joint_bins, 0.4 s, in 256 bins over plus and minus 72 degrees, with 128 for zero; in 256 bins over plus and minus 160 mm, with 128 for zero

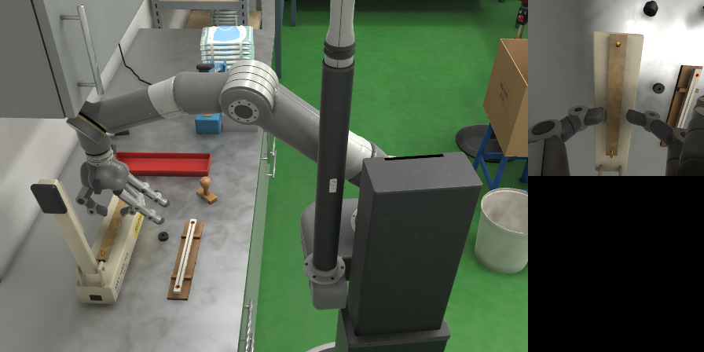R joints -87 44 -18 73 -8 77 144, 216 645 1006, 0 0 -100, -14 -99 0, 31, tips 0 -29 158, 30 125 157, 0 25 160, -30 122 159. Torso joints 775. Base. Camera -863 333 1980, 77 -5 -63, -8 -100 -2

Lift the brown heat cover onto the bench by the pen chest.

127 130 129 130 130 123 130 52 128 128 128 128 128 128 128 128 128 128 128 128 128 128 128 128
